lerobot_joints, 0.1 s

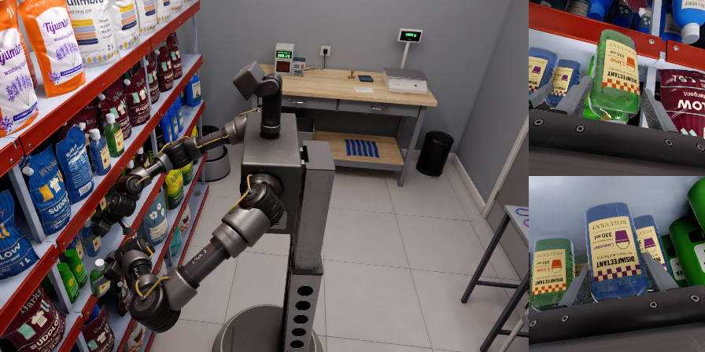R joints 66 2 -81 61 -37 -54 109, 726 8 96, 71 5 -70, -7 100 0, 70. L joints 56 40 -77 109 -40 -62 114, 604 206 104, 73 -6 -68, 8 100 0, 73. Torso joints 854. Base. Camera 79 1101 1154, -1 -83 -56, -100 -1 4
{"right_j1.pos": 65.6, "right_j2.pos": 1.9, "right_j3.pos": -80.7, "right_j4.pos": 60.8, "right_j5.pos": -36.7, "right_j6.pos": -53.7, "right_j7.pos": 109.4, "right_grip.pos": 64, "left_j1.pos": 55.9, "left_j2.pos": 40.2, "left_j3.pos": -76.8, "left_j4.pos": 109.3, "left_j5.pos": -40.2, "left_j6.pos": -62.1, "left_j7.pos": 113.9, "left_grip.pos": 66, "t1.pos": 853.8, "forward.pos": 0.0, "left.pos": 0.0, "turn_left.pos": 0.0}

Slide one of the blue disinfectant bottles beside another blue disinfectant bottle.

{"right_j1.pos": 65.4, "right_j2.pos": 1.5, "right_j3.pos": -81.3, "right_j4.pos": 59.6, "right_j5.pos": -35.5, "right_j6.pos": -52.9, "right_j7.pos": 108.7, "right_grip.pos": 76, "left_j1.pos": 55.9, "left_j2.pos": 40.3, "left_j3.pos": -76.9, "left_j4.pos": 109.7, "left_j5.pos": -40.0, "left_j6.pos": -62.4, "left_j7.pos": 113.9, "left_grip.pos": 58, "t1.pos": 854.1, "forward.pos": -0.1, "left.pos": 0.0, "turn_left.pos": 0.0}
